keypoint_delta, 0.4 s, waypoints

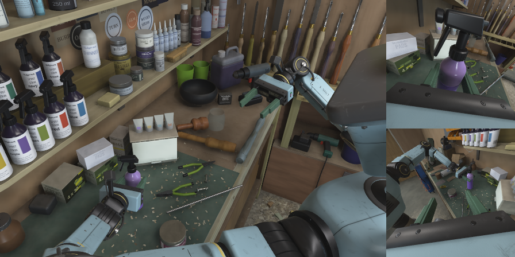R 195 443 729, -71 35 -61, -65 0 76, 70. L -161 649 621, 20 27 94, 98 2 -21, 47. Camera 780, 2 58 81, 100 -3 0

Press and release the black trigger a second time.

R500500500500500500500500500 L500517499489500503508500498
